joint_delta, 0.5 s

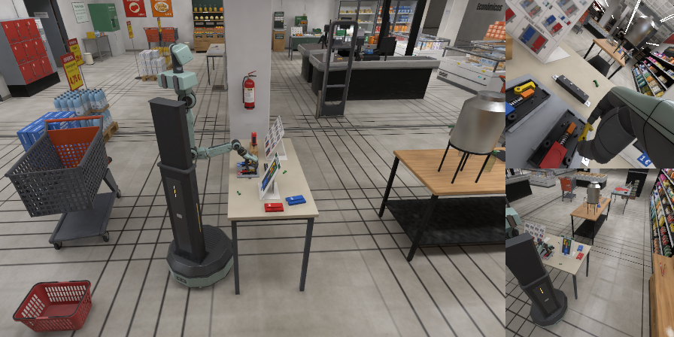R joints 52 -8 109 -5 -64 7, 355 -348 927, -1 0 -100, 52 -85 0, 23, tips 20 27 149, 20 84 150, 8 54 76, -13 52 68. Torso joints 823. Base. Camera -1421 -1208 2133, 77 37 -52, 43 -90 0

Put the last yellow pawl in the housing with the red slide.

R421528464439496614485t501507499i501493499m500500500r500500500 B500500500
